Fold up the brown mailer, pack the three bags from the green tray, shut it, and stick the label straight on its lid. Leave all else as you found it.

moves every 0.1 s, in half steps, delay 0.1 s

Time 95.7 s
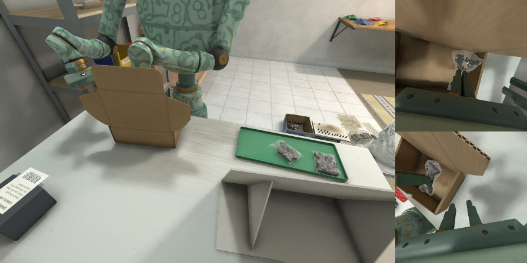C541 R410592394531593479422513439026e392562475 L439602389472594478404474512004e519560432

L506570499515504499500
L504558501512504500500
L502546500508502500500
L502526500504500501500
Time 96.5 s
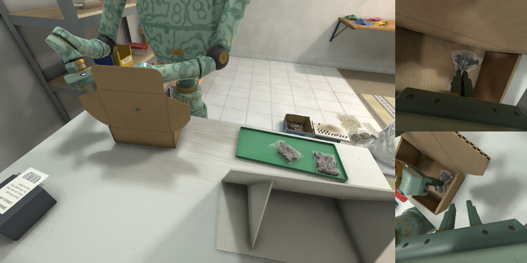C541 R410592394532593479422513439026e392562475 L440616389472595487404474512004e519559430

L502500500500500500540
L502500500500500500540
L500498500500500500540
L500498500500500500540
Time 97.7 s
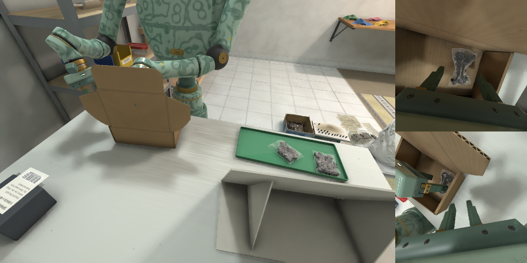C541 R410592394532593479422513439026e392562475 L441608390480596482402482512078e517559432

L529410506476496469500e484490491
L556434497480494478500e514504493
L586462491489490492500e551522508
L609486487496486501500e580532518
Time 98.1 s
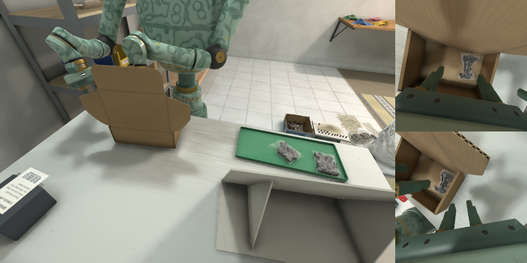C541 R410592394532592479422513439026e392562475 L452594390495595468400498509078e520560431

L621498486497484504500e596530521
L627504485497484504500e604524521
L626504484497486504500e606516519
L626504484497486504500e608508520
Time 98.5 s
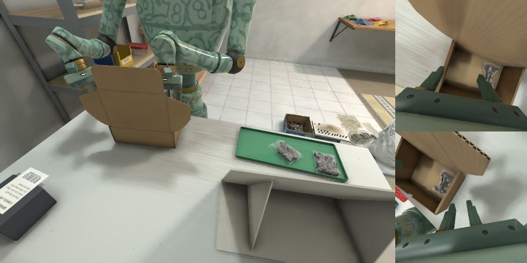C541 R410592394532592479422513439026e392562475 L477594387495594466400494499078e542565436

L627502485497484504500e610498520
L627504485497484505500
L624504482497484505500
L620506479502484502500
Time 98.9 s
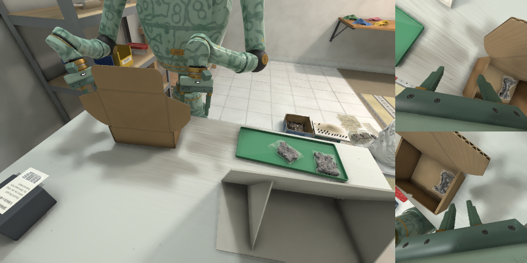C541 R410592394532592479422513439026e392562475 L504594383495593463401490488078e565563440

L619510475506482501500
L616512472506482501500e582462508
L614514472506482501500e576458507
L614514472508480502500
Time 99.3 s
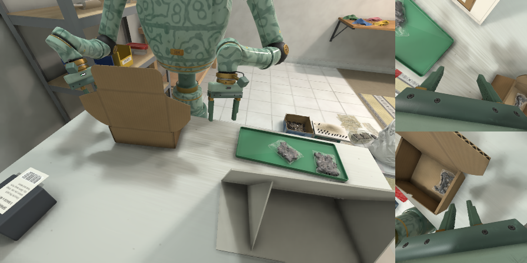C541 R410592394532593479422513439026e392562475 L529597378498594466404489475078e583555443

L611512473508480502500
L609512473506482499500
L612514471506482499500
L612514471508480502500
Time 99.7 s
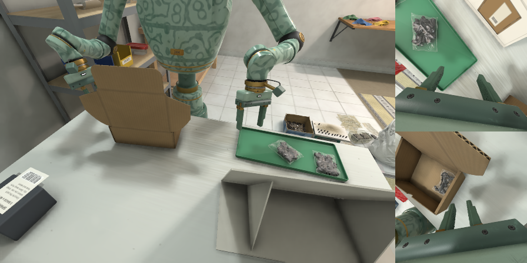C541 R410592394532592479422513439026e392562475 L552600372502596472408490461078e595547445

L612512471508480502500
L611512473508482502500
L611512473506482501500
L584508480504486499500
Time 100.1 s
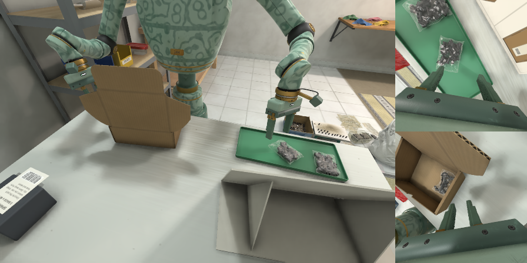C541 R410592394532593479422513439026e392562475 L576603365503597478415491448078e601540445

L538502491
hold
L498500502500500500500
hold
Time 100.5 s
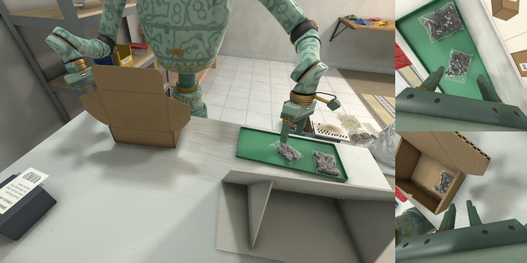C541 R410592394532593479422513439026e392562475 L581603364504598479416492446078e601539444

L500500500500500500503
L500514500504500499500
L500538500511500498500
L500552500513500498500
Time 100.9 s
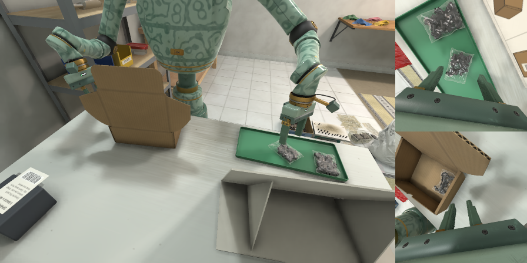C541 R410592394531593479422513439026e392562475 L581607364505598482416494446081e599541442

L500552500511500498500
L502546500509500498500
L502542502508500500500
L500530502506500499500
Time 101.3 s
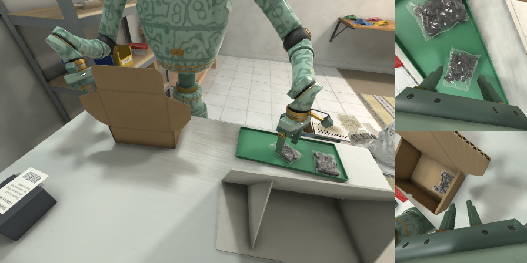C541 R410592394531593479422513439026e392562475 L581617364506599490416499445081e593545438

hold
hold
L500498500
hold
L500500500500500500460
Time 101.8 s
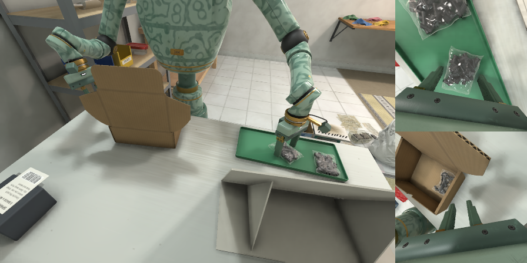C541 R410592394531593479422513439026e392562475 L581619364506599491416500445081e592546437

L500502500500500500460
L500502500500500500460
L500500500500500500490
L500496502500500500490
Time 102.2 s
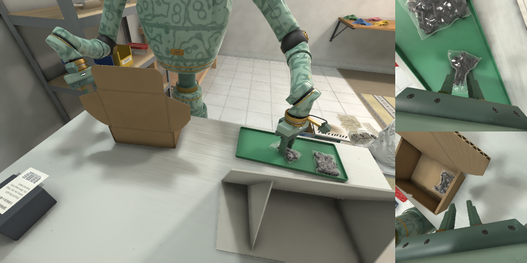C541 R410592394532593479422513439026e392562475 L581619364506599491416500445025e592546437

L500494502500500500490
L500494500500500500490
L500494500500500500492
L500488500498500502493
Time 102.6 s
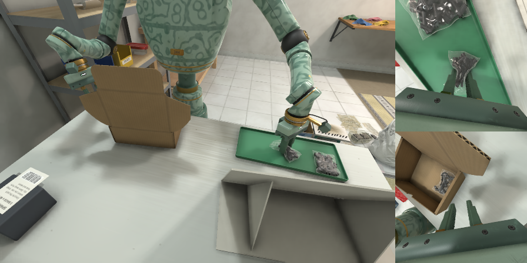C541 R410592394532593479422513439026e392562475 L581618364506599491416500445008e592546437

L502468500492500500500
L498446502487500502500
L483438505485504503500e529482530
L465442511485508503500
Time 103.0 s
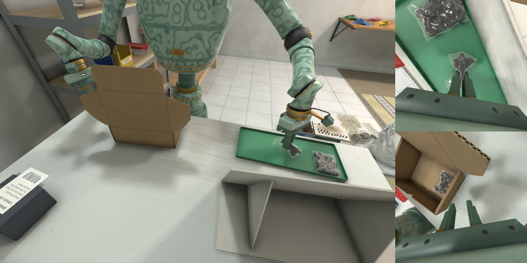C541 R410592394532593479422513439026e392562475 L581610364505599484416496446007e598543442

L442448517483512503500
L422454521481518502500
L414456524481520502500
L409456525481520502500
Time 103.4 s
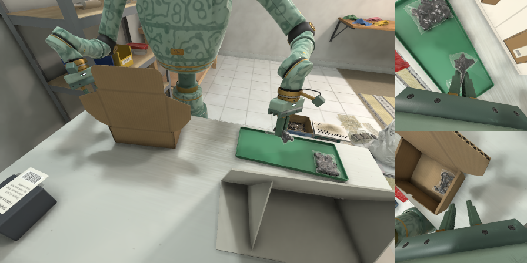C541 R410592394532593479422513439026e392562475 L567600368501596471411488456007e601541448

L409456525483520503500
L418458520485518501500
L453474513490510500500
L483492505496504501500
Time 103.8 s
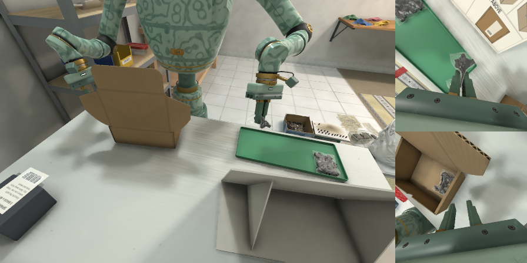C541 R410592394532593479422513439026e392562475 L550591373496592460406483470007e599543449

hold
hold
hold
hold
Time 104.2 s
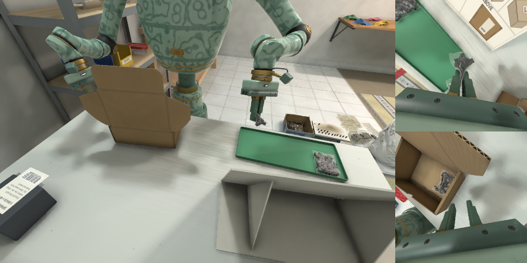C541 R410592394532593479422513439026e392562475 L549591373495591460406482471007e599543449

hold
hold
hold
hold
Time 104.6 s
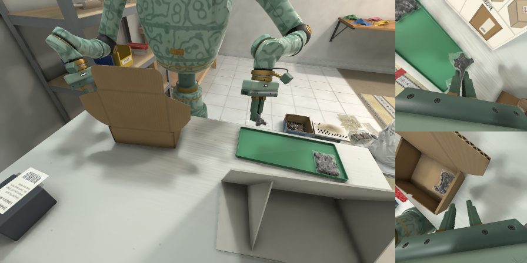C541 R410592394531593479422513439026e392562475 L549591373495591460406482471007e599543449

hold
hold
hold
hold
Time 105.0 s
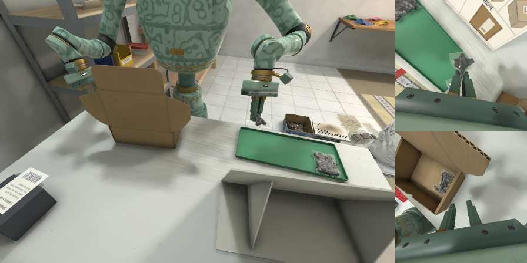C541 R410592394531593479422513439026e392562475 L549591373495591460406482471007e599543449

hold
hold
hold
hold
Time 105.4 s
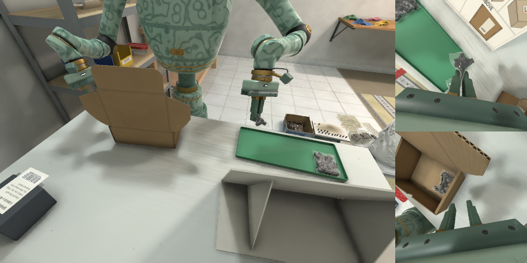C541 R410592394532593479422513439026e392562475 L549591373495591460406482471007e599543449

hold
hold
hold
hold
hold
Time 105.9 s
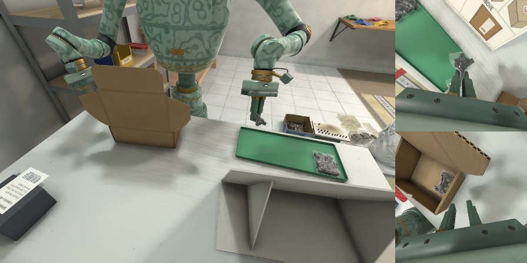C541 R410592394532593479422513439026e392562475 L549591373495591460406482471007e599543449

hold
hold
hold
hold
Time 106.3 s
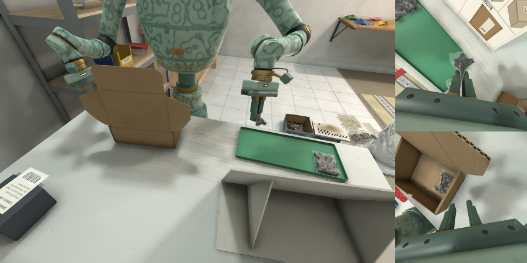C541 R410592394532593479422513439026e392562475 L549591373495591460406482471007e599543449

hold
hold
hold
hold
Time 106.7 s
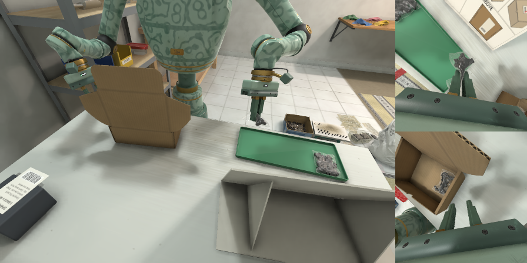C541 R410592394532593479422513439026e392562475 L549591373495591460406482471007e599543449

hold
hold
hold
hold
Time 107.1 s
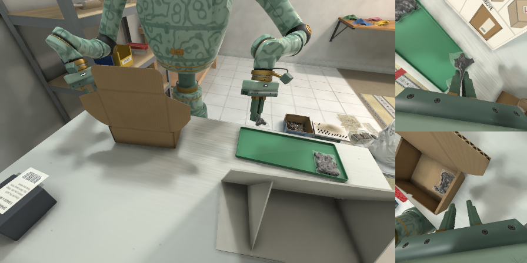C541 R410592394532593479422513439026e392562475 L549591373495591460406482471007e599543449

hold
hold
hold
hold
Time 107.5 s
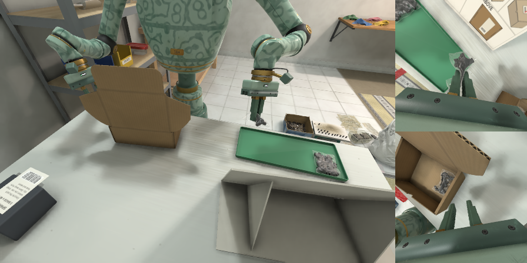C541 R410592394532593479422513439026e392562475 L549591373495591460406482471007e599543449

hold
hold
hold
L455494511500506498500
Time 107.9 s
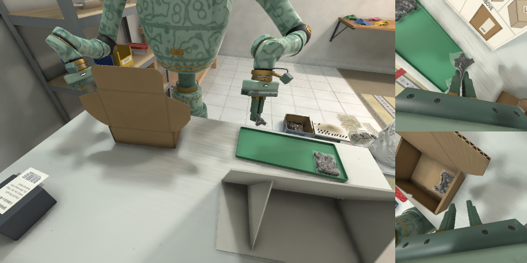C541 R410592394532593479422513439026e392562475 L549591373495591460406482471007e599543449

L410490521499510496500
L387486524499512494500
L387488524499512494500
L391488523499512496500
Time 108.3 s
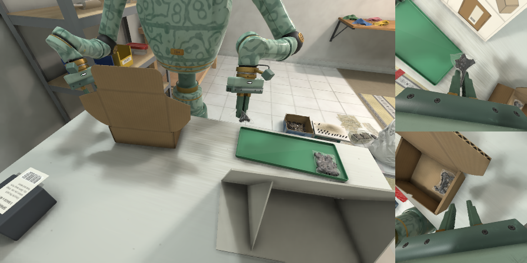C541 R410592394531593479422513439026e392562475 L531589377496591460404485477007e586553444

L391488525499512496500
L393488525499512496500
L391488523501512496500
L390490521500514498500
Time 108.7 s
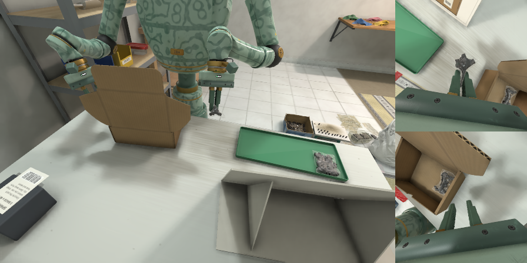C541 R410592394531593479422513439026e392562475 L508587382495591459402489486007e566562439

L389494516500516500500
L389496514502516500500
L387496512502516502500e413502474
L388498510501516504500e422494470
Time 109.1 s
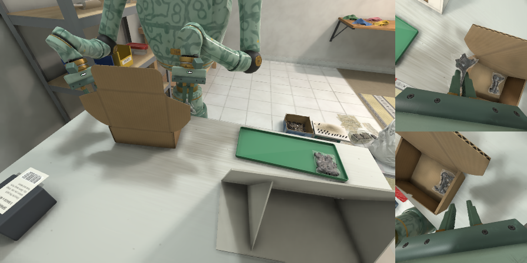C541 R410592394531593479422513439026e392562475 L485586385492592461401490496007e546565435

L388500508501516504500e426488471
L392502509501516504500e430482474
L402510509503516505500e440480476
L427530508507512504500e457484481
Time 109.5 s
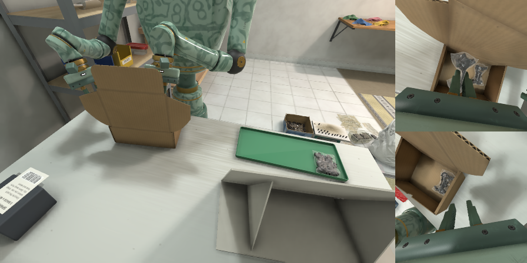C541 R410592394531593479422513439026e392562475 L461586387486592463401488508007e531562430

L455554503514508501500e476488485
L481576502518504500500e494492489
L498586502520504500500
L504584499518502500500
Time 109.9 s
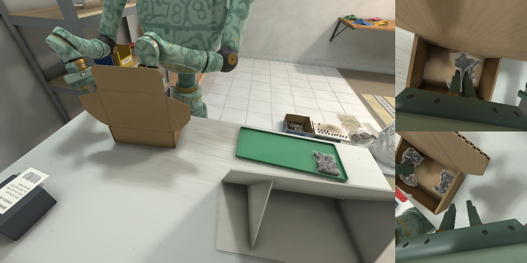C541 R410592394531593479422513439026e392562475 L452599388484595474402487512007e527559427

L504576499516502499500
L504564501512502500500
L504550501508500502500
L504528501506500501500
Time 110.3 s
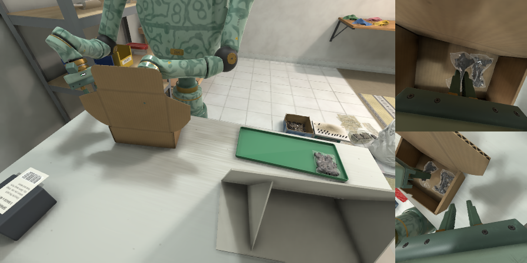C541 R410592394532593479422513439026e392562475 L452614387485598485402487512007e526559426

L502508500502500500500
hold
hold
L502500500500500500540
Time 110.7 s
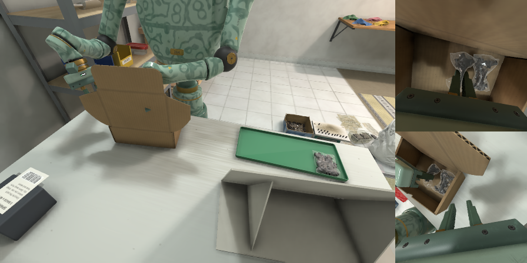C541 R410592394532593479422513439026e392562475 L453617387485598486402486512007e526559426

L502500500500500500540
L500498500500500500540
L500498500500500500540
L500500500500500500532
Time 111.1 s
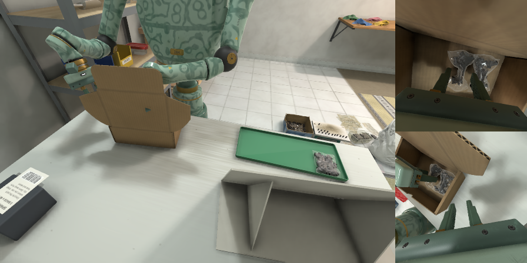C541 R410592394532593479422513439026e392562475 L453616387485598486402486512061e526559426

hold
L500496500
L500490502
L502472502496500497500
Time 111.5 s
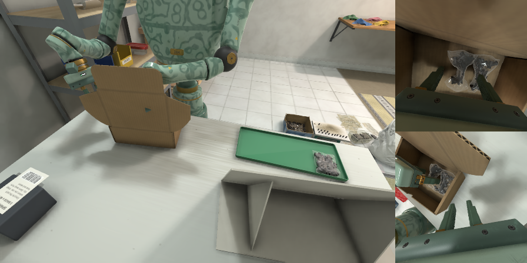C541 R410592394532593479422513439026e392562475 L453616387485598486402486512079e526559426

L503436507487500491500
L509406508478498485500e493502505
L525404507477498483500
L549422502478500485500
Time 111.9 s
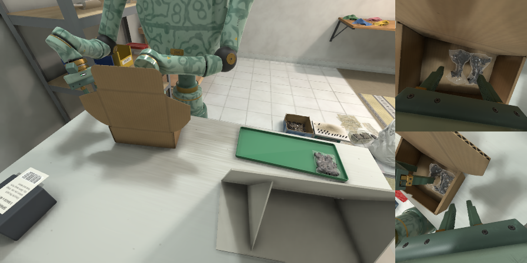C541 R410592394532593479422513439026e392562475 L454602388491597476401494512079e526560428

L583456494485502491500
L613484488493504495500
L627498485496504497500e615510505
L632502484496504499500e628498503
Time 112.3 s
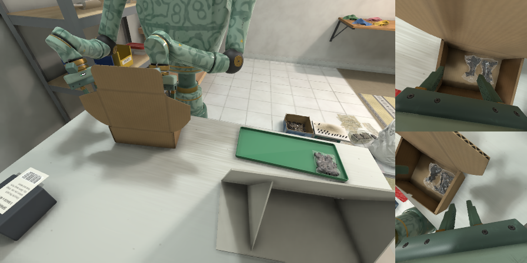C541 R410592394532592479422513439026e392562475 L473594387496594467401500514079e543563431

L632504484495504497500e631486508
L634506484495504497500e633474510
L632506482496504497500
L629506477498504500500
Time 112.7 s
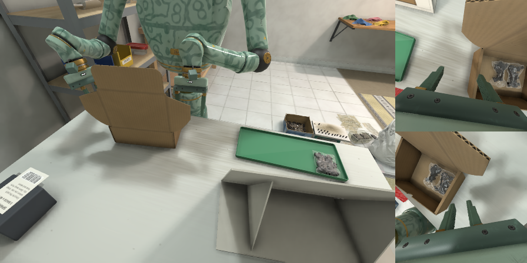C541 R410592394532592479422513439026e392562475 L500594384496593464402502517079e570558433

L624506470
L621508467500502498500
L617510466502504498500
L615510464
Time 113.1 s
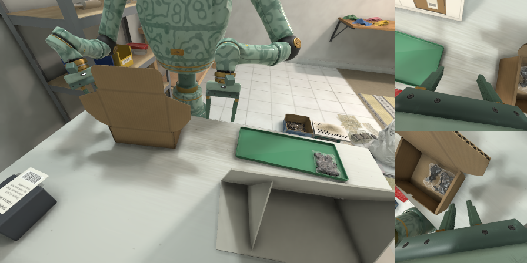C541 R410592394532592479422513439026e392562475 L526596377495593463402503520079e592545436

L617510464502502500500
L617510464502502500500
L617508464500504500500
L617508464500504500500
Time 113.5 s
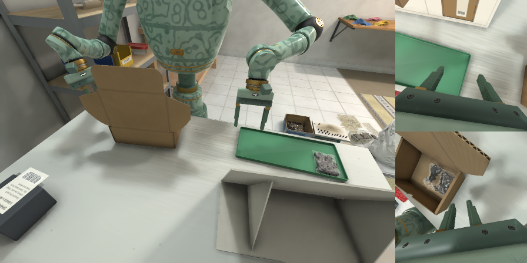C541 R410592394532592479422513439026e392562475 L551598370494594465403502522079e606531439

L617508466
L617508464502502498500
L617510464502504498500
L615508464
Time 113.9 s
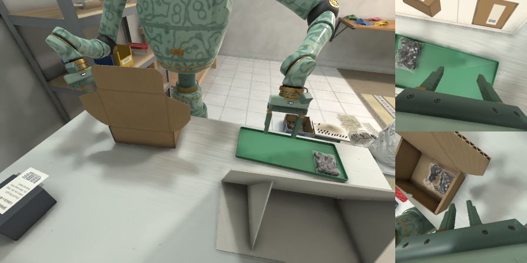C541 R410592394532593479422513439026e392562475 L576600362493594467403502525079e611521440

L617508466500504500500
L615508466500504498500
L615508466500504498500
L600510471
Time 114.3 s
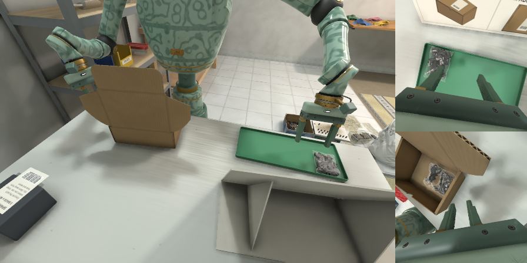C541 R410592394532593479422513439026e392562475 L601602354493594467404502527079e610522438

L558506483500502498500
hold
hold
hold
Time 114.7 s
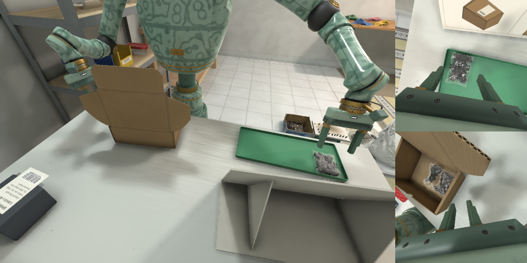C541 R410592394531593479422513439026e392562475 L611603351492594467404502528079e608524436

hold
L500524498506500499494
L501548496513502498500
L497554493513502498500
